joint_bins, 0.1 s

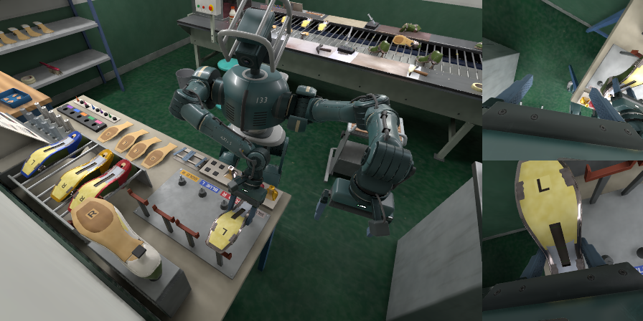R joints 111 -13 -109 72 88 -77 98, 505 121 939, 46 -10 -88, -21 -98 0, 63. L joints 133 38 -128 52 121 -104 6, 535 393 1126, 0 0 -100, 0 -100 0, 110. Torso joints 316. Base. Camera 881 250 1620, -65 -22 -72, -35 94 3

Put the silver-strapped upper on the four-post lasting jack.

126 128 127 128 127 129 128 121 128 128 128 128 128 128 128 255 128 128 128 128
